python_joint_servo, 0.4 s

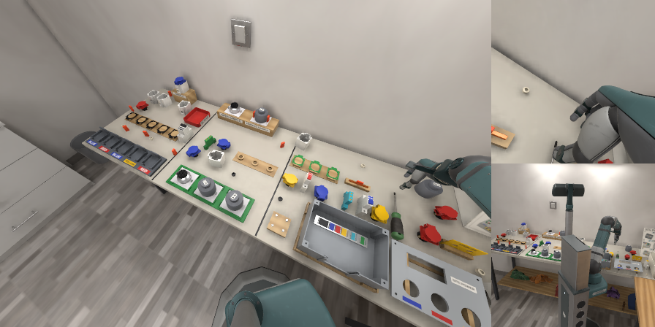R joints -35 31 86 27 0, 588 385 115, 0 0 -100, 82 57 0, 31, tips 15 15 125, 15 79 126, 7 44 74. Torso joints 492. Base. Head 76 55. Camera -43 243 633, 14 56 -82, 97 -24 0
arm.servo_j([-0.606, 0.539, 1.493, 0.467, 0.002])
arm.gripper.move(0.031)
arm.move_thumb(0.015, 0.015, 0.125)
arm.move_index(0.015, 0.079, 0.126)
arm.move_middle(0.007, 0.044, 0.074)
torso.move(0.492)
base.move(0.000, 0.000, 0.000)
head.move(1.328, 0.959)

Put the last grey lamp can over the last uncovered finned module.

arm.servo_j([-0.501, 0.788, 1.074, 0.631, -0.002])
arm.move_middle(0.007, 0.043, 0.074)
